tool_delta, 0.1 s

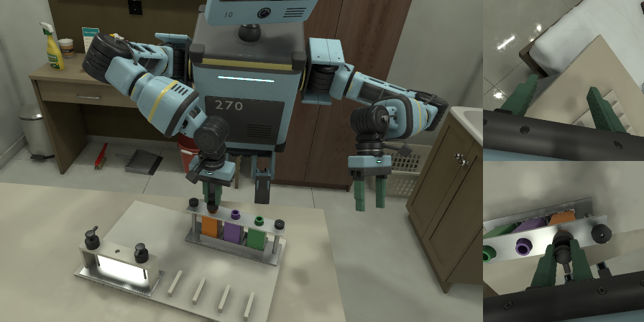R -41 637 706, 2 100 0, -96 2 27, 20. L 353 558 623, 7 82 -57, -84 -26 -47, 70. Base. Camera 807, 4 58 81, 100 -6 0

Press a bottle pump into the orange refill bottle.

R500500510500500500480 L500500500500500500500 B500500500
